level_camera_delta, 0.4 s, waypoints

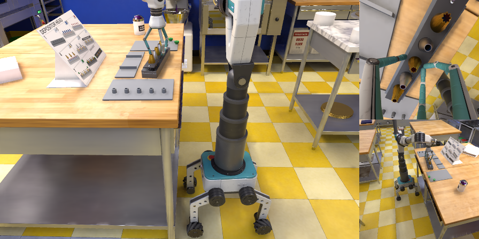R -118 480 1340, 1 100 0, 99 -1 -15, 42, tips 0 -44 198, 5 18 193, -6 18 193. Base. Camera 1438, -1 56 83, 100 2 0

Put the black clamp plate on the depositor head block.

R500508500500500500517t500501501i527506506m474506506 B500500500
